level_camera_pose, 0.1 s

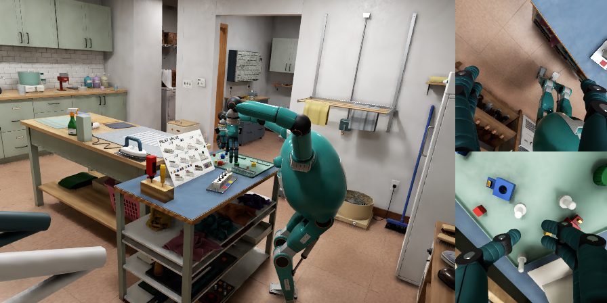R -7 658 2248, 0 100 -1, 48 -1 -87, 26, tips 0 -22 145, 12 21 146, -12 21 146. L 45 441 1386, 0 100 1, -18 -1 98, 126, tips 0 75 145, 12 -74 147, -12 -74 147. Base. Camera 1597, 2 29 96, 100 -7 0
R498665812500600499548499413026t500500500i500500500m500500500 L511610597500600501482499598126t500500500i500500500m500500500 B500500500

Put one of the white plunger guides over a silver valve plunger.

R498669818500600501545501411026m500500499
